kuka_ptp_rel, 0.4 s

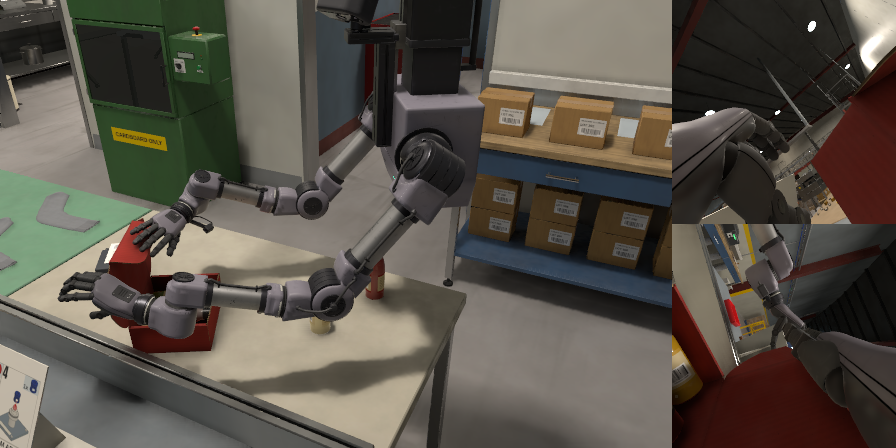R joints 37 -6 73 62 -65 -97, 700 -26 192, 65 42 -64, -4 85 52, 30, tips 55 104 74, 30 143 97, 5 155 100, -20 145 97, -44 122 85. L joints 35 6 69 86 -18 -77, 791 210 239, 87 -25 -44, -42 12 -90, 66, tips 15 -6 124, 24 -87 125, 5 -88 125, -14 -87 122, -36 -87 109. Torso joints 583. Base. Camera 353 1240 966, -9 -87 -49, -99 11 -1

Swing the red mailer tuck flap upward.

R: PTP_REL {A1 2.42, A2 2.07, A3 -10.94, A4 14.37, A5 6.45, A6 -28.74}
R: GRIP(28.2)
R: SET_middle({middle_x 0.0, middle_y -0.8, middle_z 1.2})
L: GRIP(65.9)
